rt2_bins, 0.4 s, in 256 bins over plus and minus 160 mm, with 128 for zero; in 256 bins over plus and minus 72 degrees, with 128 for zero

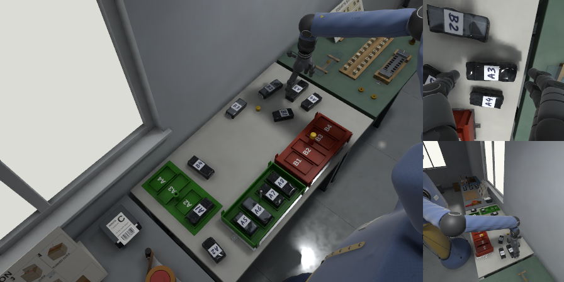R 822 -596 76, 0 0 -100, 10 -100 0, 143, tips 0 -83 177, 15 82 178, -15 82 178. Base. Camera 153 425 1402, 44 -31 -84, -64 -76 -6

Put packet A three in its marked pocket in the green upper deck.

0 126 131 124 128 128 128 15 128 128 128 128 128 128 128 128 128 128 128 128
